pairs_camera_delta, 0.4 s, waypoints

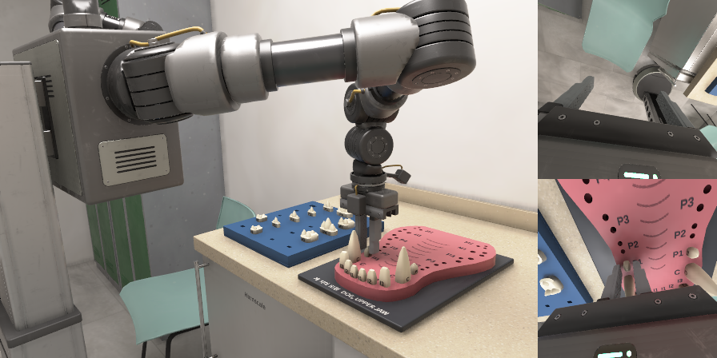R 202 135 865, 5 97 23, 60 16 -79, 21. L -352 -179 1413, 5 97 23, 65 14 -75, 110. Base. Camera 400, -5 -97 -23

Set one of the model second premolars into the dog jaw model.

R: position x=-7 y=-55 z=-7 rotation rx=+0.2 ry=+1.7 rz=+0.3 | L: position x=+0 y=+0 z=+0 | base forward=+0 left=+0 turn_left=+0.0
